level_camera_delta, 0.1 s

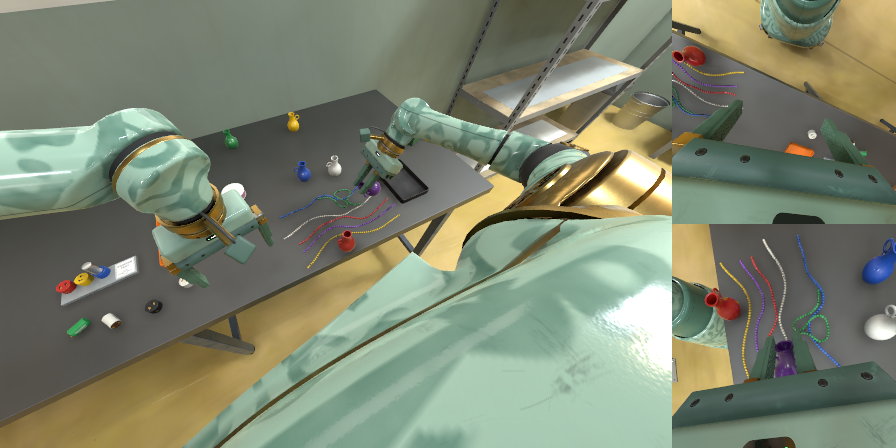R 71 478 448, -49 84 -22, -44 -2 90, 24. L -170 351 162, 0 100 0, -78 0 -63, 110. Camera 577, 0 83 55, 100 0 0

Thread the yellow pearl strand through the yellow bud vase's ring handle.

R502497512496514511491 L500500500
